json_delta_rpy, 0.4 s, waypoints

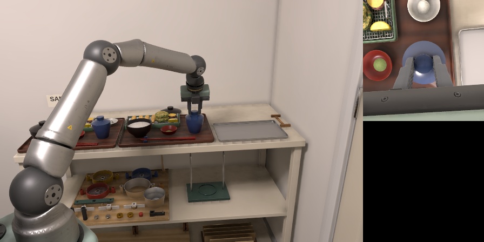R 719 98 920, 28 29 -91, 72 -69 0, 30. Base. Camera -138 -672 1333, 66 65 -37, 69 -72 -4

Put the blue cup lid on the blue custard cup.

{"arm": {"position": {"x": 0.1, "y": 0.6, "z": -3.5}, "grip": 0.41}, "base": {"forward": -0.1, "left": -0.1, "turn_left": 0.0}}
